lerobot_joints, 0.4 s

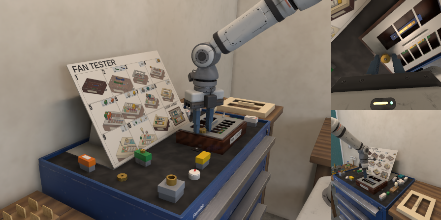R joints -12 10 116 0 53 39, 482 90 61, 1 0 -100, -45 -89 0, 31. Torso joints 476. Camera 48 828 389, 59 -75 -30, -78 -62 1
{"j1.pos": -12.1, "j2.pos": 10.5, "j3.pos": 115.9, "j4.pos": 0.0, "j5.pos": 53.3, "j6.pos": 38.9, "grip.pos": 29, "t1.pos": 476.4}

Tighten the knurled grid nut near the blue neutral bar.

{"j1.pos": -11.9, "j2.pos": 10.6, "j3.pos": 115.8, "j4.pos": 0.4, "j5.pos": 53.4, "j6.pos": -14.5, "grip.pos": 29, "t1.pos": 476.4}
